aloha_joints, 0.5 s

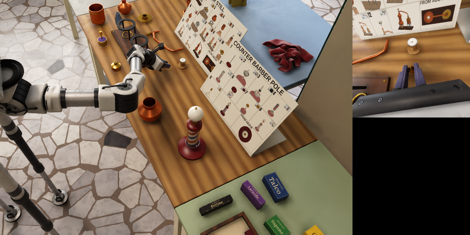R joints 21 86 -108 94 -145 56 82, 869 269 49, 70 20 -68, 27 -96 0, 16. Torso joints 629. Base. Camera 480 -841 1180, 22 56 -80, 94 -35 2
[0.364, 1.498, -1.880, 1.638, -2.526, 0.973, 1.429, 0.15, 0.629, 0.000, 0.000, 0.000]

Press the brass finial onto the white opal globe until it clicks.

[0.613, 1.651, -1.800, 1.909, -2.415, 1.078, 1.445, 0.00, 0.626, 0.000, 0.000, 0.000]
